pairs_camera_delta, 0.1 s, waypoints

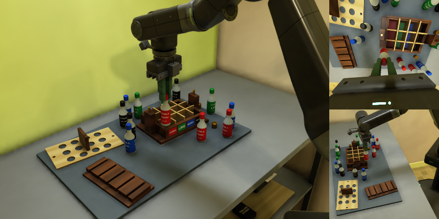R 2 -44 977, 2 88 47, 64 -38 67, 16. Base. Camera 621, -2 -88 -48

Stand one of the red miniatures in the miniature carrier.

position x=+2 y=-18 z=+32 rotation rx=+0.5 ry=+5.2 rz=+3.0 grip=-7 | base forward=+0 left=+0 turn_left=+0.0
